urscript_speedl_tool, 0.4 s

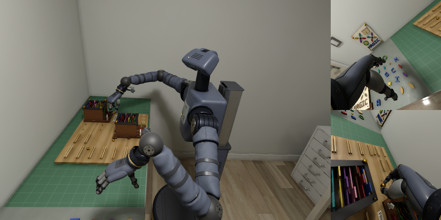R -313 626 1122, -5 100 -3, -67 -6 -74, 2, tips 15 35 124, 16 59 125, 7 45 63, -10 42 56, -22 42 51. L -121 538 442, 0 100 0, 100 0 4, 96, tips 15 12 123, 21 -106 124, 4 -106 125, -13 -107 122, -28 -104 102. Base. Camera 784, 3 46 89, 100 -7 0

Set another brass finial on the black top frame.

speedl(in_tool([0.019, -0.094, -0.023, -0.02, 0.01, -0.01]), a=5) # right
rq_move(255) # right
set_thumb([0.000, 0.000, 0.000]) # right
set_index([0.000, 0.000, 0.000]) # right
set_middle([0.000, 0.000, 0.000]) # right
set_ring([0.000, 0.000, 0.000]) # right
set_little([0.000, 0.000, 0.000]) # right
speedl(in_tool([0.000, 0.000, 0.000, 0.00, 0.00, 0.00]), a=5) # left
rq_move(0) # left
set_thumb([0.000, 0.000, 0.000]) # left
set_index([0.000, 0.000, 0.000]) # left
set_middle([0.000, 0.000, 0.000]) # left
set_ring([0.000, 0.000, 0.000]) # left
set_little([0.000, 0.000, 0.000]) # left
set_base([0.000, 0.000, 0.000])
